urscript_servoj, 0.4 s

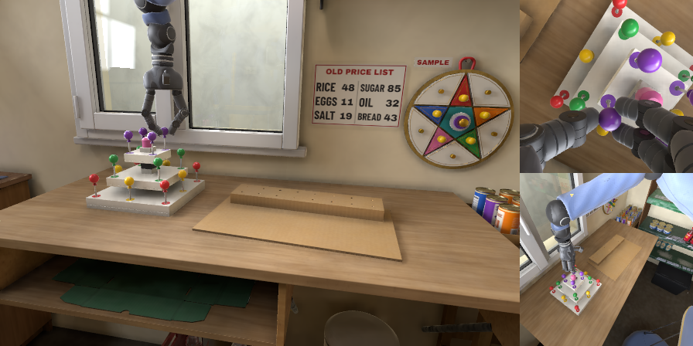R joints 114 18 -118 93 -69 22 44, 812 -40 1059, -3 1 -100, -48 88 2, 13, tips 0 -18 176, 15 18 177, -15 17 178. Torso joints 740. Base. Camera -104 -498 1196, 95 17 -26, 19 -98 2
servoj([1.9814, 0.3200, -2.0635, 1.6195, -1.1978, 0.3916, 0.7739])
rq_move(233)
set_thumb([0.000, -0.018, 0.176])
set_index([0.015, 0.018, 0.177])
set_middle([-0.015, 0.017, 0.178])
set_torso([0.740])
set_base([0.000, 0.000, 0.0000])

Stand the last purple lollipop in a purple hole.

servoj([1.9760, 0.3203, -2.0636, 1.6213, -1.1948, 0.3851, 0.7761])
rq_move(255)
set_thumb([0.000, -0.010, 0.173])
set_index([0.015, 0.011, 0.175])
set_middle([-0.015, 0.011, 0.176])
set_base([0.000, 0.000, -0.0002])
